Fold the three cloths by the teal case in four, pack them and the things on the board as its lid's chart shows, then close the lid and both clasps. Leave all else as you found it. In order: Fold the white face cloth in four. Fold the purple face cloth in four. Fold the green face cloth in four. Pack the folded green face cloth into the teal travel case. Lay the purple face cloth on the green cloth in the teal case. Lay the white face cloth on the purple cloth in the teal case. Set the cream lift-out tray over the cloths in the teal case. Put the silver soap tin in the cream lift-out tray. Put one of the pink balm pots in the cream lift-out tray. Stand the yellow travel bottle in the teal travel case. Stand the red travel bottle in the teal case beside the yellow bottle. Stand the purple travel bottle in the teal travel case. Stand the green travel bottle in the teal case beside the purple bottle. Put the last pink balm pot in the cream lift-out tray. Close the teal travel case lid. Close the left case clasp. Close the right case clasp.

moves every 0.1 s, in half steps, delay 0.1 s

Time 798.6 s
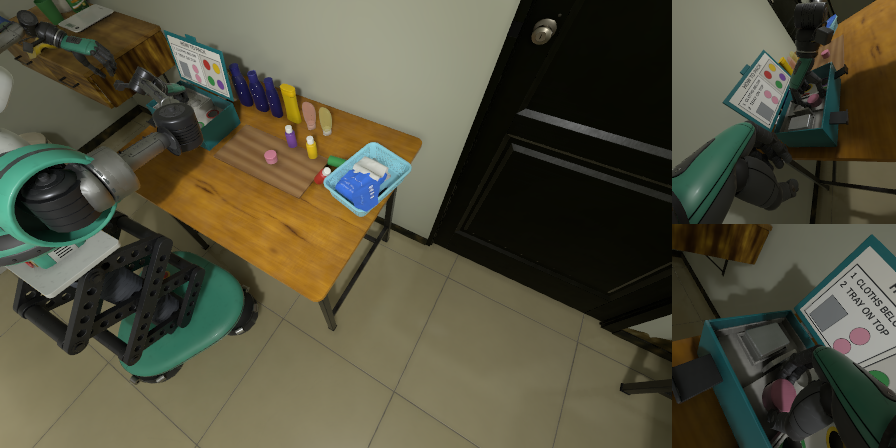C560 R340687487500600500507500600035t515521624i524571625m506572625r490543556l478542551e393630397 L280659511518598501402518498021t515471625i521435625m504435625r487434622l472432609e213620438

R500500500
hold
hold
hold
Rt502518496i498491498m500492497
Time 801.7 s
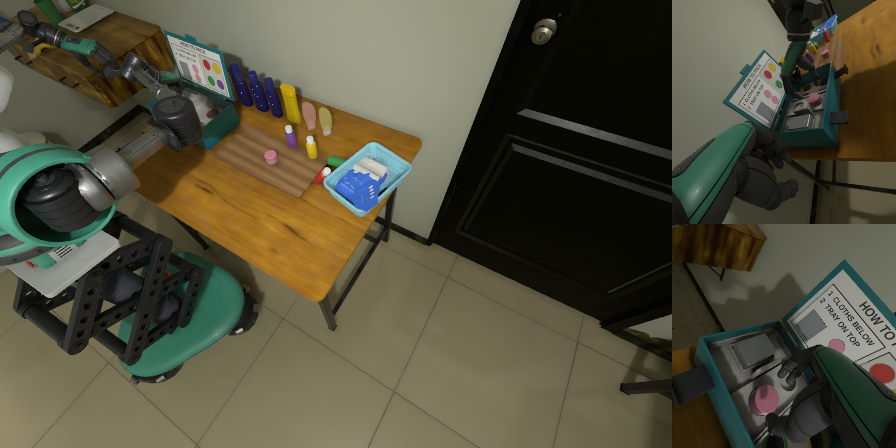C560 R342675485500600500507500600047t515516624i524578625m506577625r490540566l478539559e397625396 L280659511518598500402518498021t515471625i521435625m504435625r487434622l472432609e213620438

R512492492500502500500
hold
hold
R532490481500502500500t500497500i500503500m500503500
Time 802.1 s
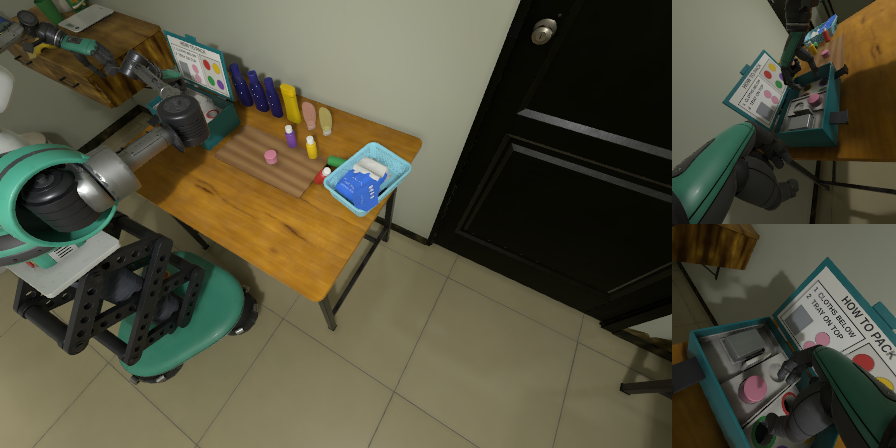C560 R346672483500600500509500600047t515516624i524578625m506577625r490540566l478539559e401623394 L280659511518598500402518498021t515471625i521435625m504435626r487434622l472432609e213620438

R566482463500504500500t500496500i500505500m500505500
R579484453500506500500i500504500
R571492456
R567498461500504500500e549494451
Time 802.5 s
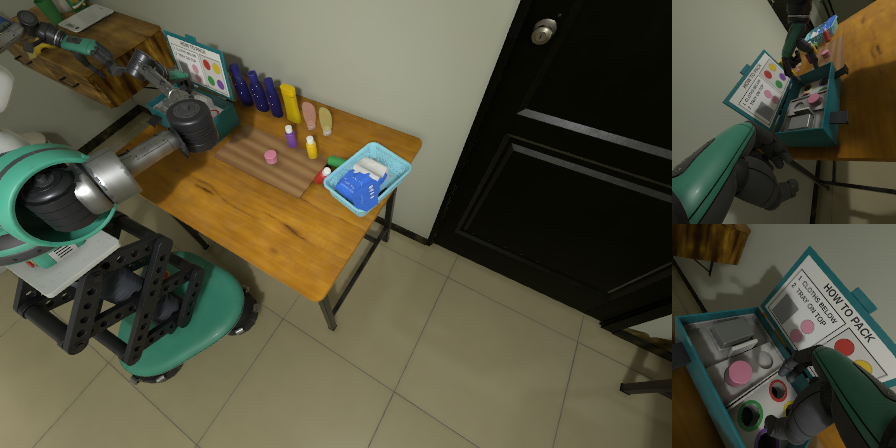C560 R356670477500600500512500599054t515512624i524582625m506582625r490540566l478539559e410623387 L280659511518598500402518498021t515471625i521435625m504435626r487434622l472432609e213620438

R566500463498506499500
R567502461498506499500
R567504459500506500500
R567504459500504500500
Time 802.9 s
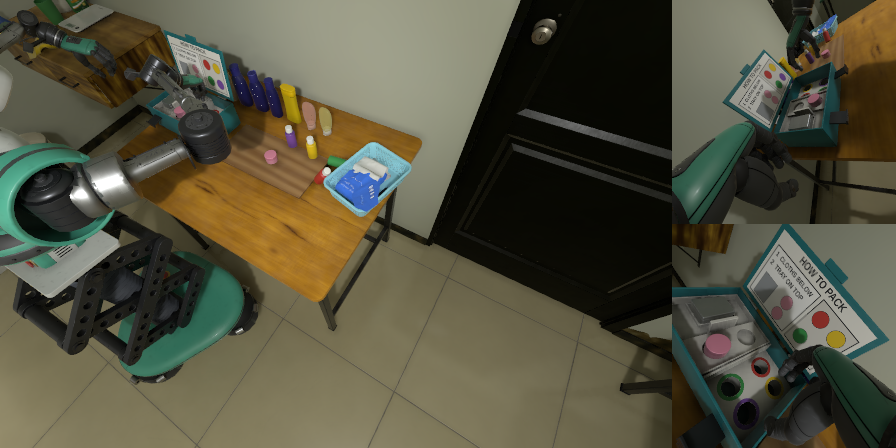C560 R370670469500600500515500599055t515512624i524582625m506582625r490540566l478539559e419622377 L280659511518598500402518498021t515471625i521435625m504435625r487434622l472432609e213620438

R567504461500504500500
R567506461498506499500e532494444
R567506461498506499500e529492443
R567506461500504500500e525496441
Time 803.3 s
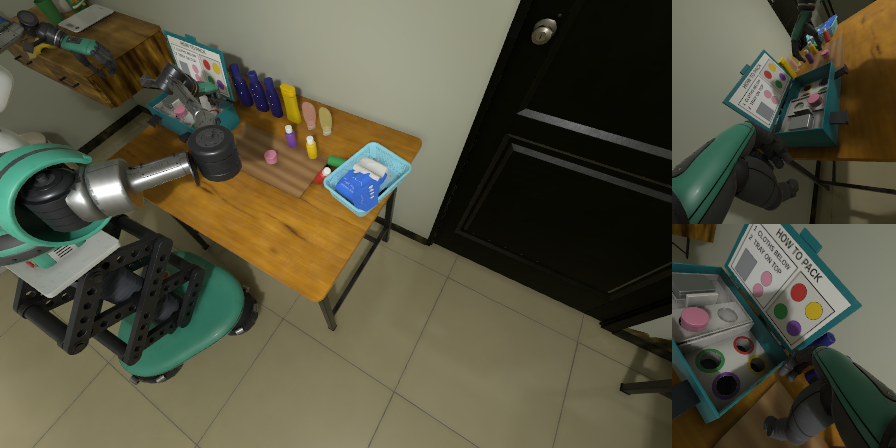C560 R386671459500600500520500598055t515512624i524582625m506582625r490540566l478539559e428622361 L280659511518598500402518498021t515471625i521435625m504435625r487434622l472432609e213620438

R567506461500504500500e521498440
R567510461500506500500e518500442
R564508462500506500500e515498443
R566512463e513498443
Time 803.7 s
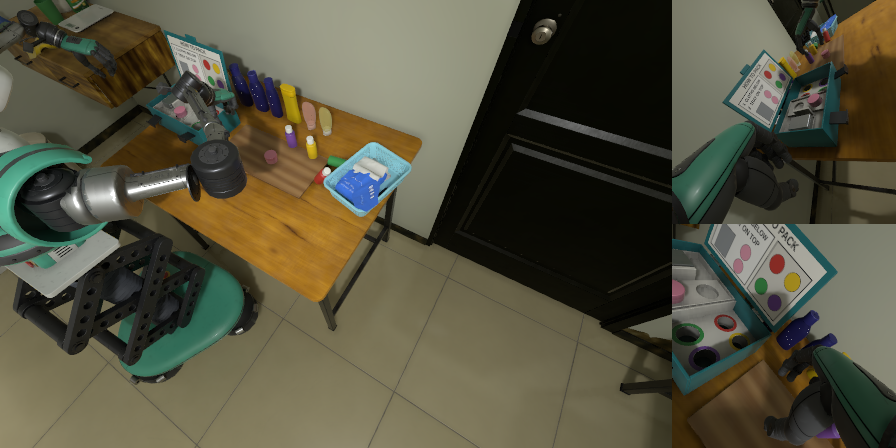C560 R399673451500600501523499597055t515512624i524582625m506582625r490540566l478539559e432622349 L280659511518598500402518498021t515471625i521435625m504435626r487434622l472432609e213620438

R567514461498504499500
R569520460500504500500
R568524462500504500500
R566530463500504500500
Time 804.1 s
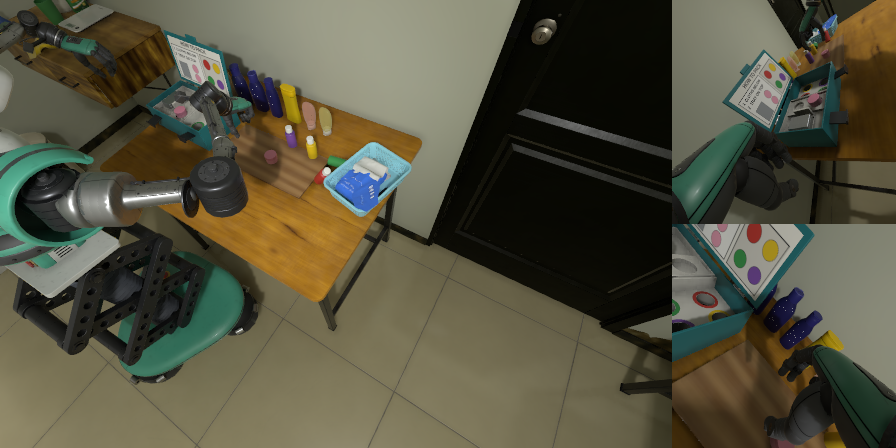C560 R411676444500600500525500597055t515512624i524582625m506582625r490540566l478539559e434622340 L280659511518598500402518498021t515471625i521435625m504435626r487434622l472432609e213620438

R561534465500504500500
R552540470500504500500
R542544477
R529544484500502500500
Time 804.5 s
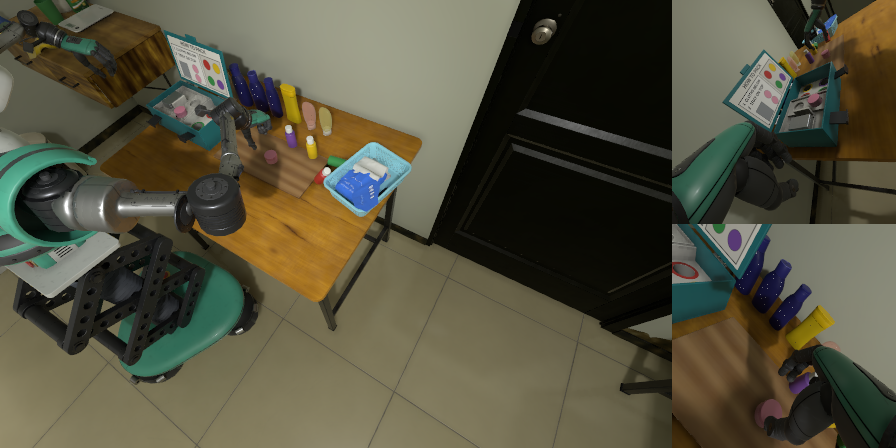C560 R424683437500600500528500596055t515512624i524582625m506582625r490540566l478539559e434623330 L280659511518598500402518498021t515471625i521435625m504435626r487434622l472432609e213620438

R517538490
R509522495
hold
hold
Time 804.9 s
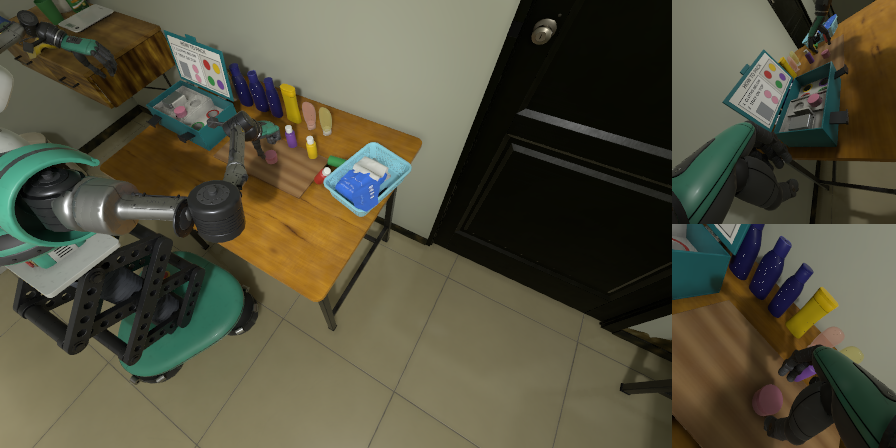C560 R429691435500600500529500596055t515512624i524582625m506582625r490540566l478539559e434624328 L280659511518598500402518498021t515471625i521435625m504435626r487434622l472432609e213620438

hold
hold
R500508500
R498518499
R498530499
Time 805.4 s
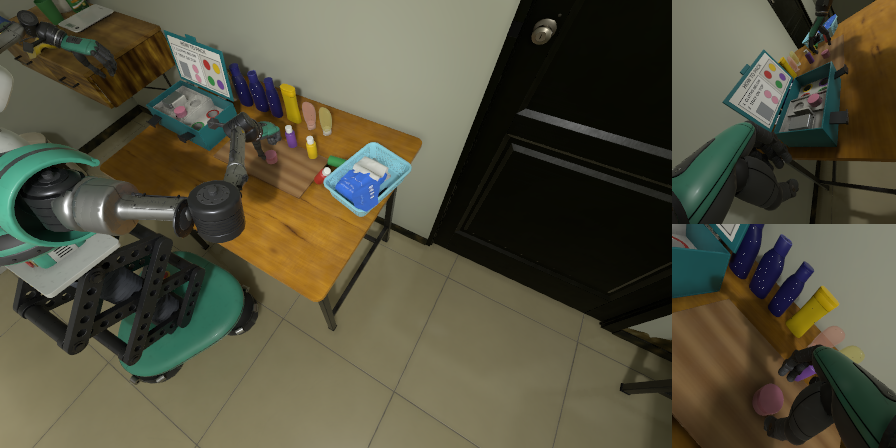C560 R429692435500600500529500596055t515512624i524582625m506582625r490540566l478539559e434624328 L280659511518598500402518498021t515471625i521435625m504435626r487434622l472432609e213620438

R500534500498500499500
R500532500e500504511
R500522500
R500510500
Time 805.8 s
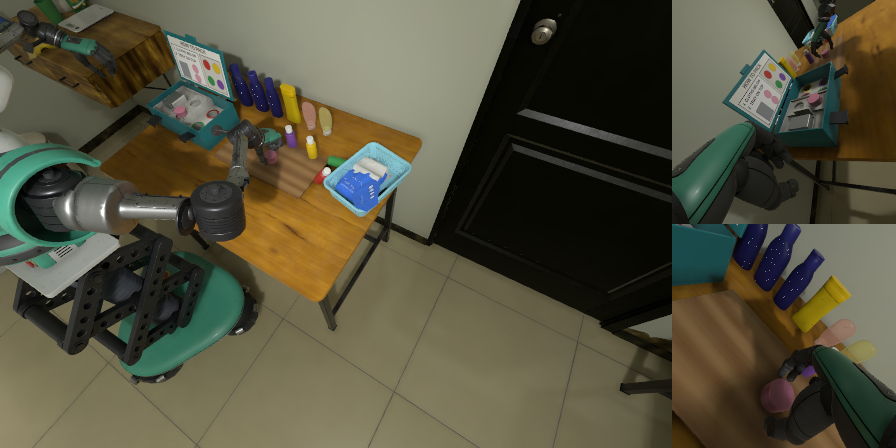C560 R428698435500600500529500596055t515512624i524582625m506582625r490540566l478539559e434626330 L280659511518598500402518498021t515471625i521435625m504435626r487434622l472432609e213620438

hold
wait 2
Rt500506500i500495500m500495500
hold
Ri500495500
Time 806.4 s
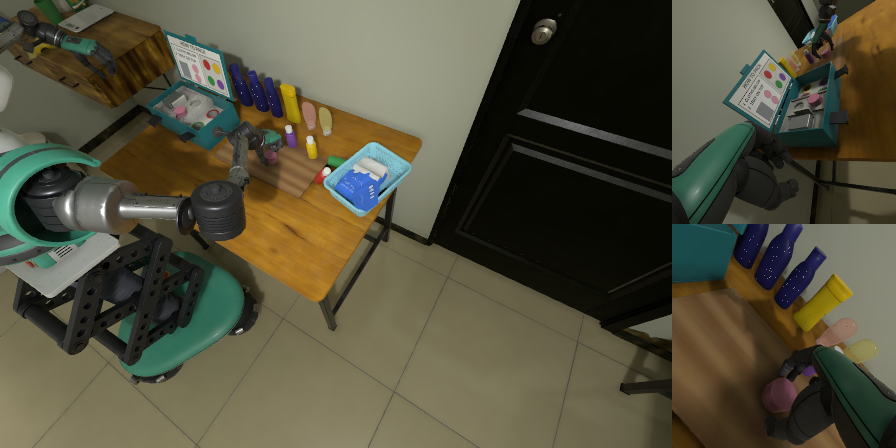C560 R428699435500600500529500596054t515513624i524581625m506581625r490540566l478539559e434626330 L280659511518598500402518498021t515471625i521435625m504435625r487434622l472432609e213620438

Rt500504500i500495500m500496500
Rt500504500i500495500m500496500
Ri500495500m500496500
Rt500504500i500495500m500496500
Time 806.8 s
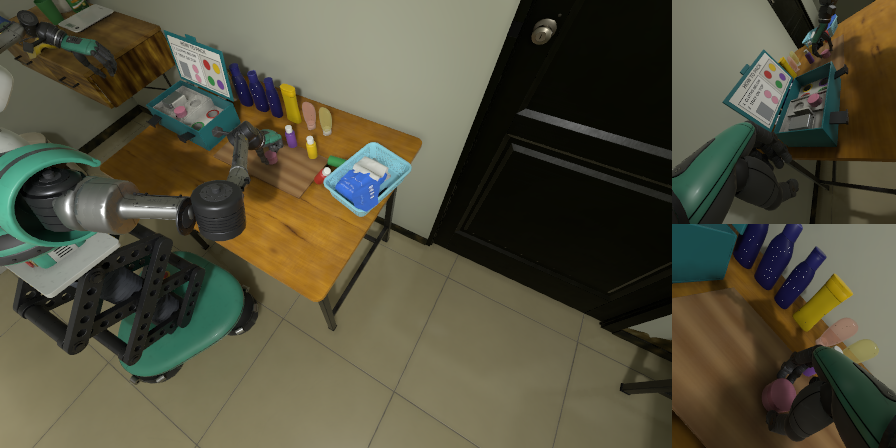C560 R428699435500600500529500596041t515519624i524574625m506575625r490540566l478539559e434626330 L280659511518598500402518498021t515471625i521435625m504435626r487434622l472432609e213620438

Rt500499500i500501500m500499500
Rt500508498i499497499m500497499r500500499
Rt501517496i499493498m500494498r500500497l501501498
Rt502524494i499489498m500490497l501501497
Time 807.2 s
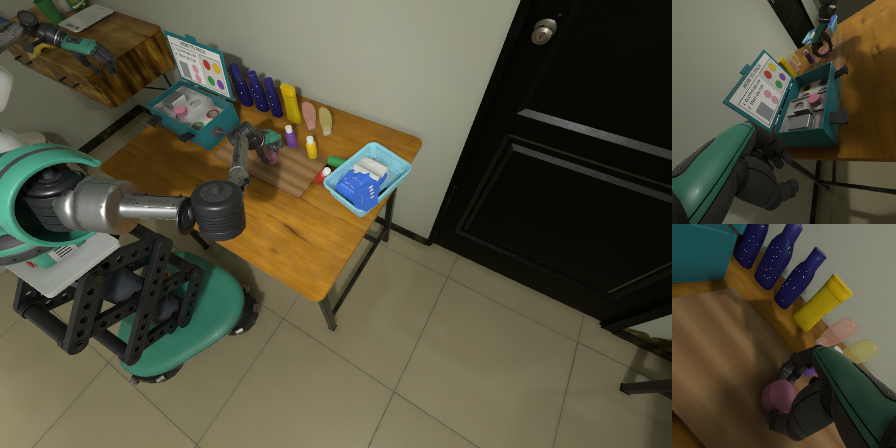C560 R428699435500600500529500596039t515519624i524573625m506574625r490540566l478539559e434626330 L280659511518598500402518498021t515471625i521435625m504435625r487434622l472432609e213620438

Rt502522495i499489498r500500497
Ri499488498m500489497r500500497l501501498
Rl501500498
Rr500500497l500500498
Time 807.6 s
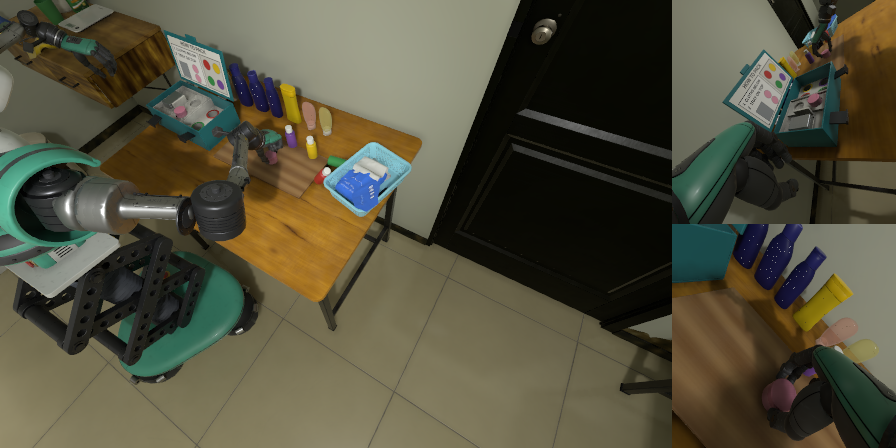C560 R428699435500600500529500596036t516522624i524572625m506573625r490540562l479540556e434626330 L280659511518598500402518498021t515471625i521435625m504435626r487434622l472432609e213620438

hold
Rr500501497l500500498
hold
Rr500501498l500501498
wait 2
R500484500i498489497r500501499l500501499
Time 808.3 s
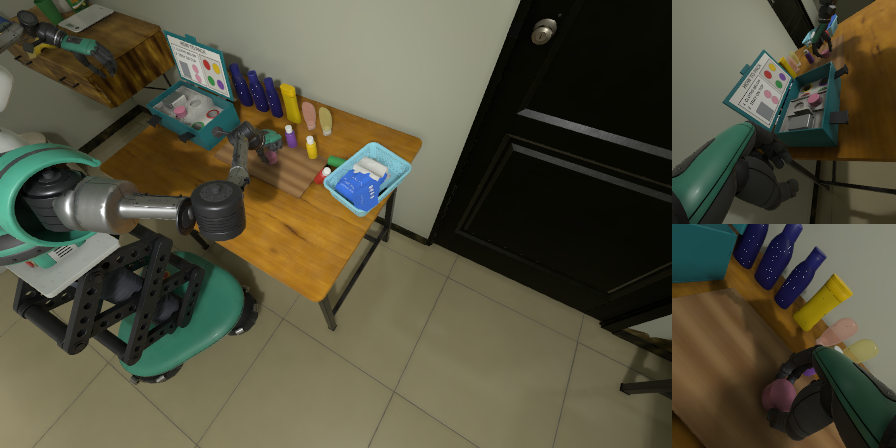C560 R428699435500600500529500596036t515522624i525571625m506573625r490541557l478541552e434626330 L280659511518598500402518498021t515471625i521435625m504435625r487434622l472432609e213620438

R500466500
R497448501
R494438504501500503500r500501499
R488438508501496503500
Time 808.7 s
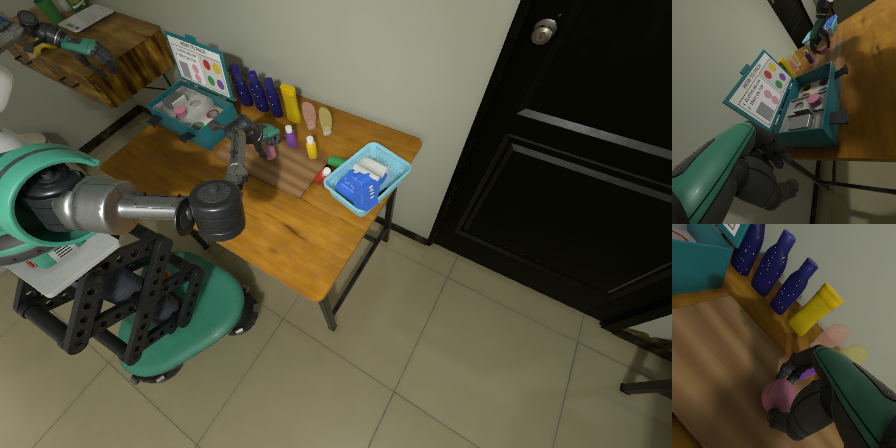C560 R428692435500600500529500596036t515522624i524571625m506573625r490542556l478542551e434625329 L280659511518598500402518498021t515471625i521435625m504435626r487434622l472432609e213620438

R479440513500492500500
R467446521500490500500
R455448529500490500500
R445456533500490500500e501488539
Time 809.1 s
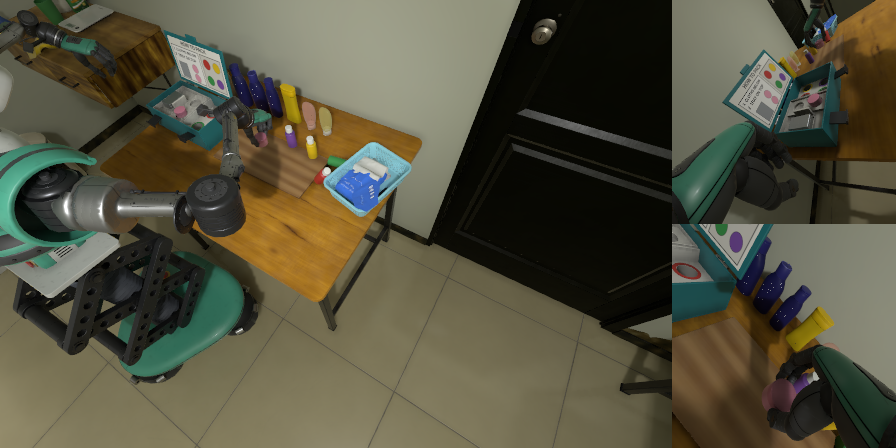C560 R423680438499600500524500597036t515522624i524571625m506573625r490543556l478542551e434622330 L280659511518598500402518498021t515471625i521435625m504435626r487434622l472432609e213620438

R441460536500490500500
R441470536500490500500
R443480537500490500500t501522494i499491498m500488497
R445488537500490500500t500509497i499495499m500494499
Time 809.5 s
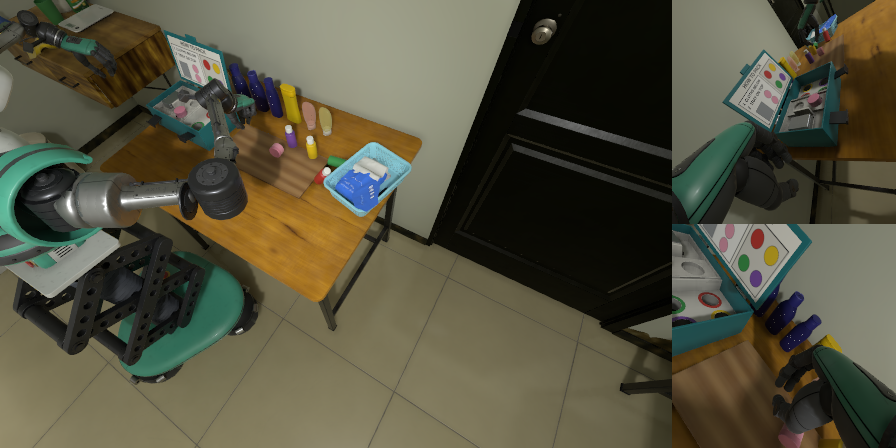C560 R411672446500600500516500599007t517540620i523561623m506563622r490543556l478542551e434621339 L280659511518598500402518498021t515471625i521435625m504435626r487434622l472432609e213620438

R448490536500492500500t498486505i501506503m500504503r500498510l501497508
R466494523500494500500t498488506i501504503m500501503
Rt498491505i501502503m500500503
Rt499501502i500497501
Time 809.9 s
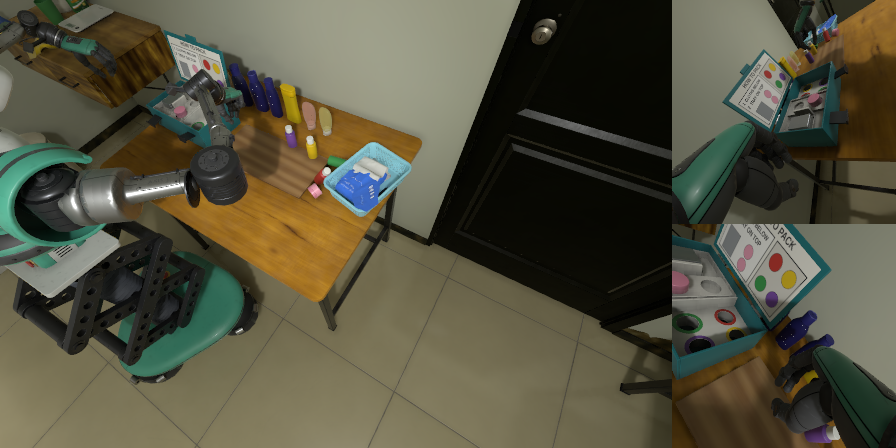C560 R402671452500600500511500599016t515533624i523564625m506563625r490540565l479539558e433621348 L280659511518598500402518498021t515471625i521435625m504435626r487434622l472432609e213620438

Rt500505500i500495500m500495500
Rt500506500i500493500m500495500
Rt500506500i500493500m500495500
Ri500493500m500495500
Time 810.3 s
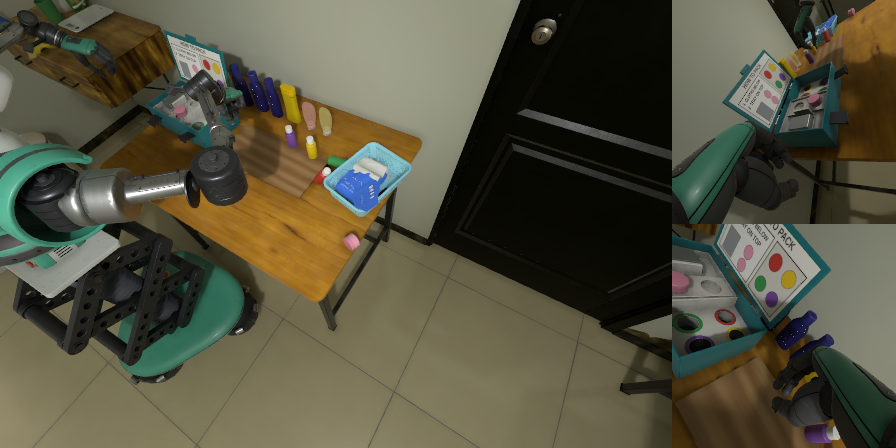C560 R403671452500600500511500599005t515538625i524558626m506558625r490540566l479539559e433621348 L280659511518598500402518498021t515471625i521435625m504435626r487434622l472432609e213620438

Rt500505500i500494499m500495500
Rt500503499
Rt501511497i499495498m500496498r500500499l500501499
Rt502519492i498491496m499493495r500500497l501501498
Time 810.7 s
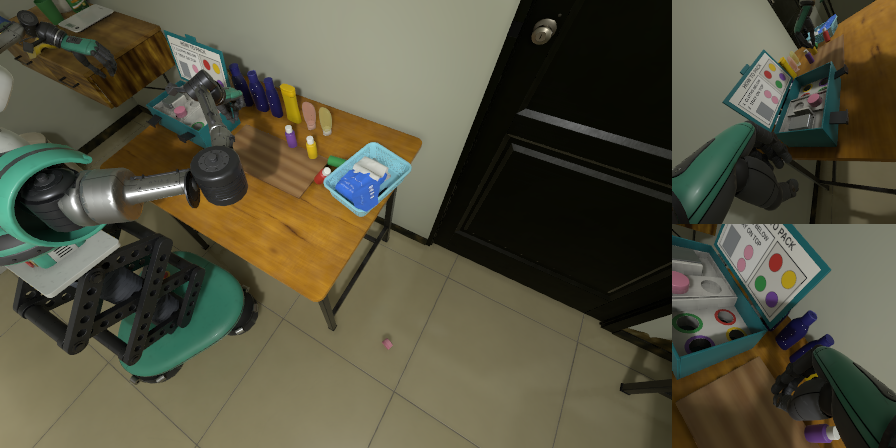C560 R403671452500600500511500599000t515543624i524551625m506553625r490540566l479539559e433621348 L280659511518598500402518498021t515471625i521435625m504435626r487434622l472432609e213620438

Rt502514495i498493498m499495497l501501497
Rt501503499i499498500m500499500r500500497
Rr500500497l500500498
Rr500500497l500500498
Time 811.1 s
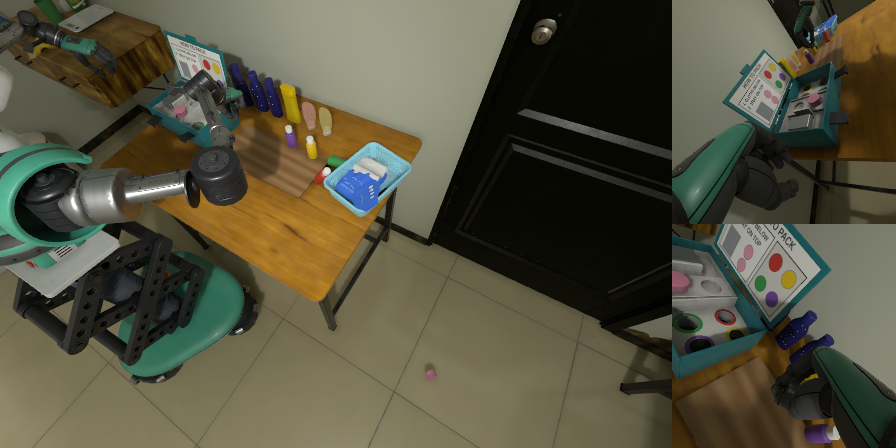C560 R403671452500600500511500599000t515544624i524552626m506553625r490541562l479540556e433621348 L280659511518598500402518498021t515471625i521435625m504435625r487434622l472432609e213620438

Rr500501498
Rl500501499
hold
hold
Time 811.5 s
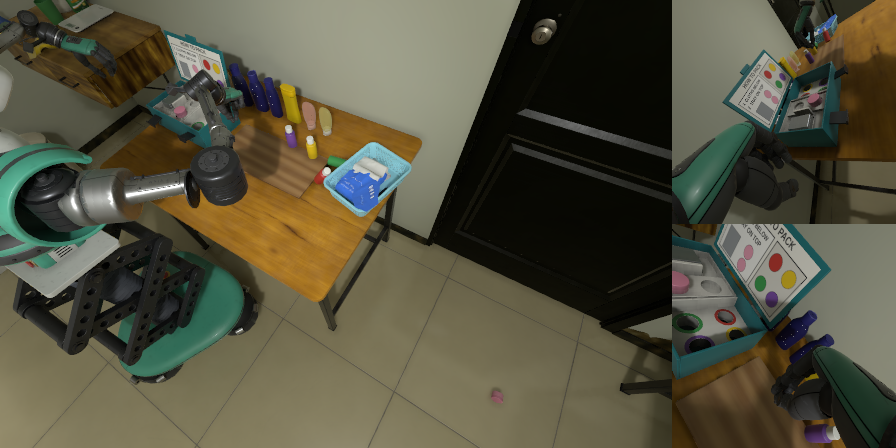C560 R403671452500600500511500599000t515544624i524552626m506553625r491541560l479540554e433621348 L280659511518598500402518498021t515471625i521435625m504435626r487434622l472432609e213620438

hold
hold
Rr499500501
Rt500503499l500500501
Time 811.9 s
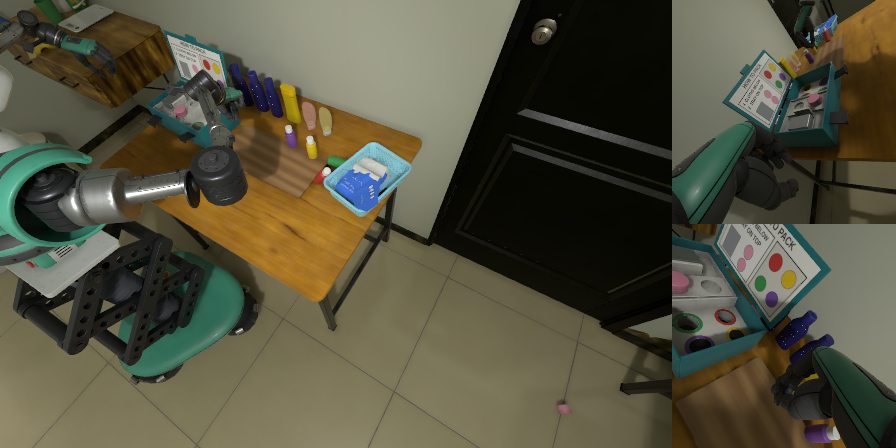C560 R403671452500600500511500599000t515544624i524552626m506553625r490541560l479541554e433621348 L280659511518598500402518498021t515471625i521435625m504435625r487434622l472432609e213620438

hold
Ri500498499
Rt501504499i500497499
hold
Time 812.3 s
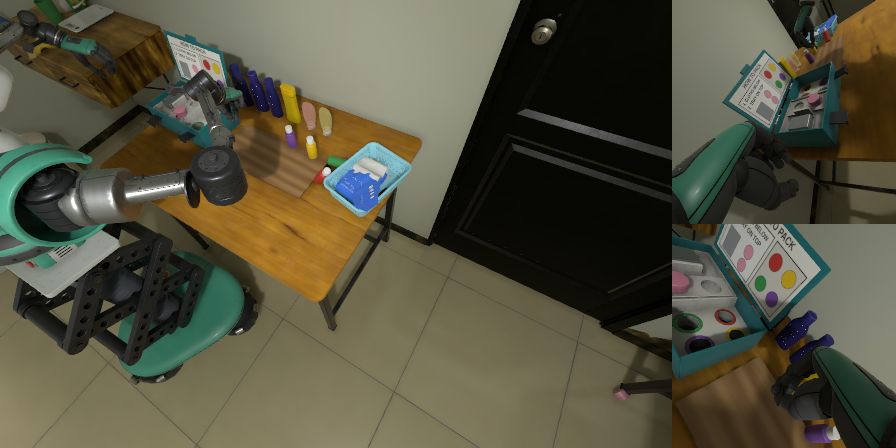C560 R403671452500600500511500599000t515543624i524551626m506552625r490541561l478541555e433621348 L280659511518598500402518498021t515471625i521435625m504435625r487434622l472432609e213620438

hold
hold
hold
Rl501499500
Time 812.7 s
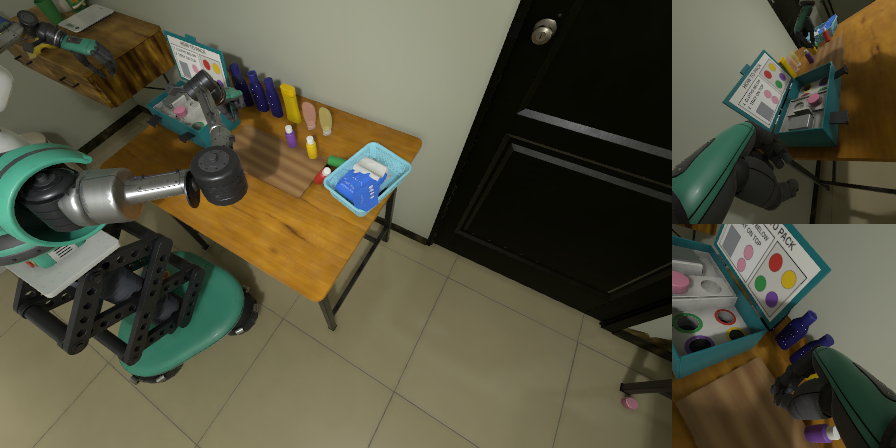C560 R403671452500600500511500599000t515543624i524551626m506552625r490541561l479540555e433621348 L280659511518598500402518498021t515471625i521435625m504435625r487434622l472432609e213620438

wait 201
R501498498 L498502499
R505494489500502500500t500500499i500501500m500502500r500500501l500500501 L493512497
R512488477500506500500t500486501i501513501m500514501r500500502l500500502 L483528495501502498500
R523482462500510500500t500473501i501526501m500522501r500500503 L471546492499504497500
R530478450500512500500t500471500i500527500m500523500l500500502 L463558489500504496500
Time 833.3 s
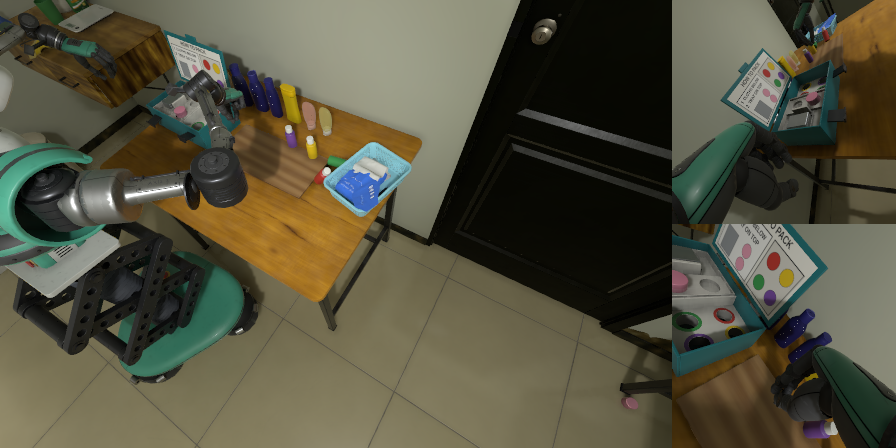C560 R404670450500600500513500599000t515541624i525554626m506556625r490541562l478540556e433621346 L278662510518598501402518499021t515471625i521435625m504435626r487434622l472432609e212620437

R532478444500512500500t500480499i499518499m500517499r500500502l500500502 L460564487500504496500
R533478442500512500500i498509498r500500502 L462566488500504496500
R533480442500514500500i499504499 L464568487500504496500
R533482442498514499500r500499501 L465568485500504496500
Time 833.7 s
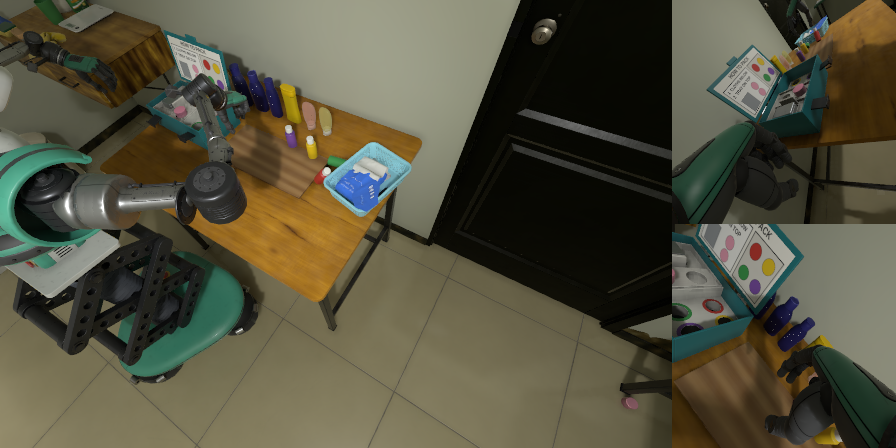C560 R410665439500600501522499598053t515513624i524580626m506581625r490541565l478540559e434619334 L271675508521598499402521502021t515471625i521435625m504435625r487434622l472432609e210622434

R532486444498514499500m500501500l501499501 L468568484502506496500
R532488444500512500500 L470566483501506498500
R533492442499512502500 L474568480499504497500
R533494442499512502500 L476568479500502496500
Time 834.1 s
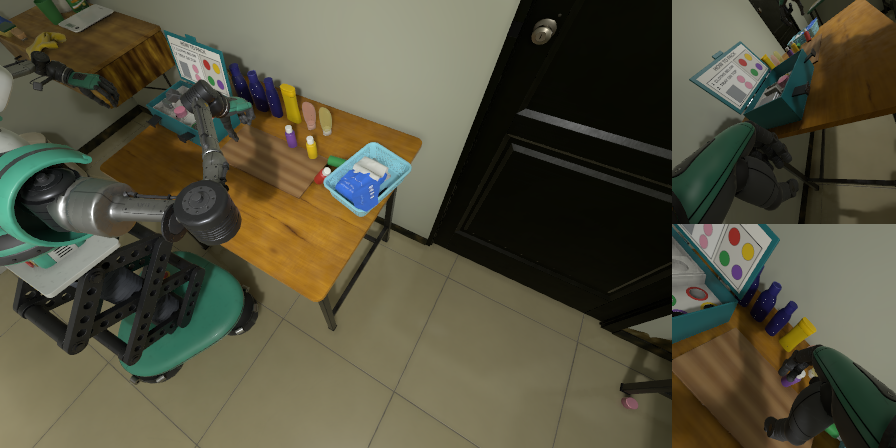C560 R417662427500600501531499595056t515511624i524582625m506582625r490540566l479539560e434617321 L264689505524597499403524505021t515471625i521435625m504435626r487434622l472432609e210625433

R533494442498512499500 L478568480500502496500
R533494442498514499500 L481568479
R533496442500514500500 L482570477499500497500
R533496442500512500500 L482570477499500497500
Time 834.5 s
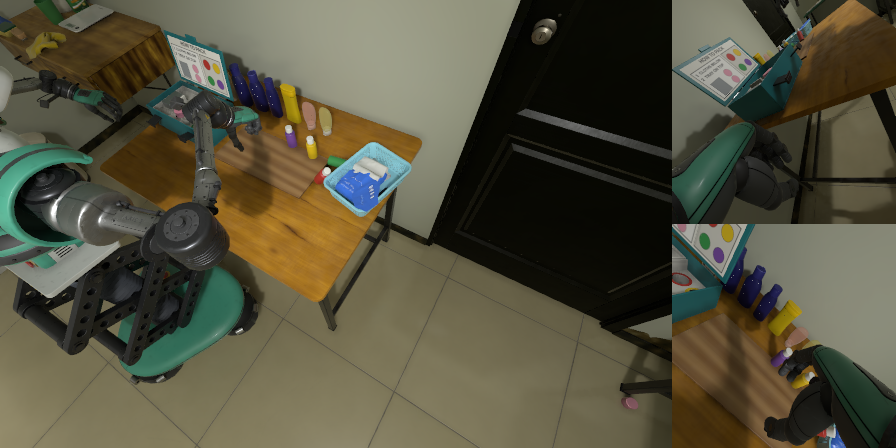C560 R424661415500600500540500592056t515511624i524582625m506582625r490540566l479539560e430615308 L260703501527596498404527506021t515471625i521435625m504435626r487434622l472432609e210629433

R532496440500512500500 L482568477502500496500
R534496441499512502500 L482568477502500496500
R534496441499514502500e468494447 L482570477
R533496442498514499500e467498449 L483570478499502497500e519550495
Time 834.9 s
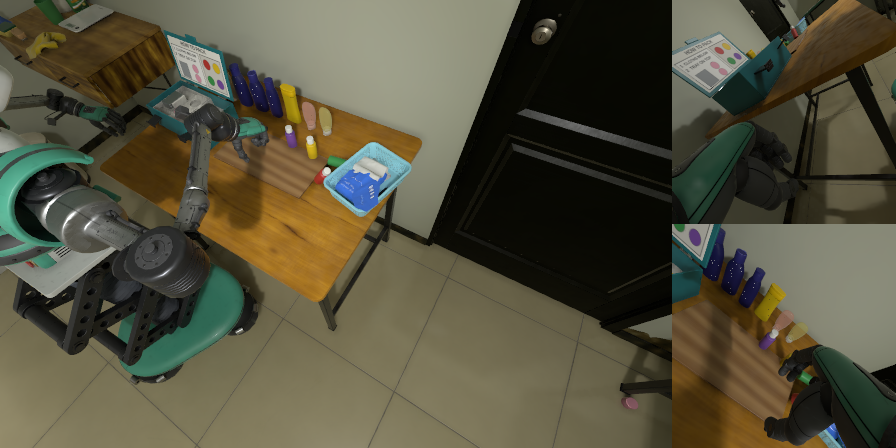C560 R431660403500600501548499588056t515511624i524582625m506582625r490540566l479539560e424612295 L256718496530595498405530506021t515471625i521435625m504435625r487434622l472432609e212635433

R533498442498512499500e465498450 L484570476499502497500e523558492
R534498441500512500500 L484572476499500497500e526560489
R534498441500512500500 L484570476502500496500e534560491
R533500442500512500500 L484570476e544562495
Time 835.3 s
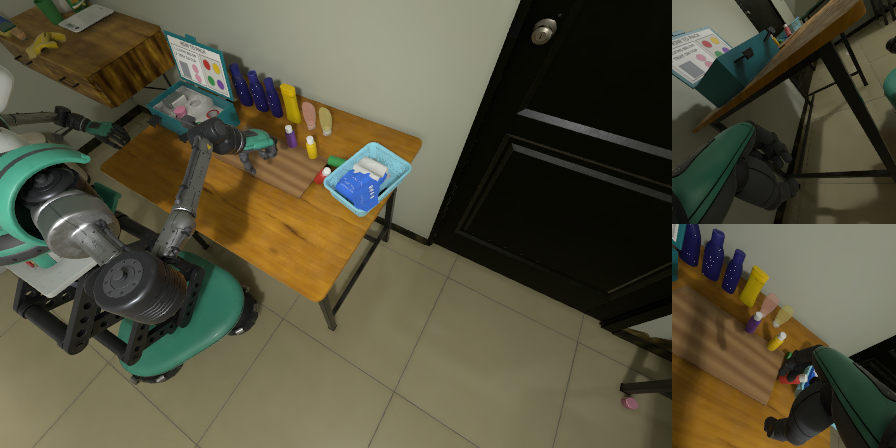C560 R438660390500600500556500583056t515511624i524582625m506582625r490540566l479539560e417612285 L253733491532595498405532506021t515471625i521435625m504435625r487434622l472432609e217646432

R527500453500510500500 L487556479501500498500e544552499
R519500465500508500500 L491542485e542540503
R510498481 L496522494500500500500e526520505
hold
